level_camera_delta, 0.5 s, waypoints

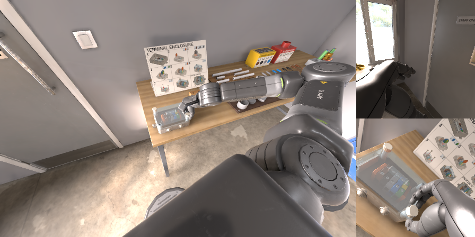R 54 465 408, 1 100 -1, -47 1 88, 29, tips 15 24 125, 24 69 126, 6 68 125, -10 40 59, -22 40 54. L -535 104 -60, -32 66 68, 94 33 12, 96, tips 15 12 123, 21 -106 124, 4 -106 125, -13 -107 122, -28 -104 102. Base. Head -32 50. Camera 553, 0 78 63, 100 0 0

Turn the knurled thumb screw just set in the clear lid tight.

R499500501499411502501t500500500i499500499m500501500r500500504l501499505 L499500501500500500500 B500500500
